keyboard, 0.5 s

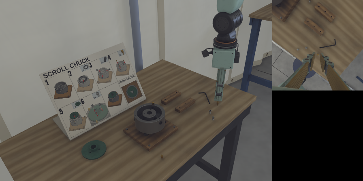R 320 670 927, 0 100 0, 31 0 95, 24. Camera 1597, -5 56 83, 100 8 0

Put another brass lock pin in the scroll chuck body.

> f25 x24
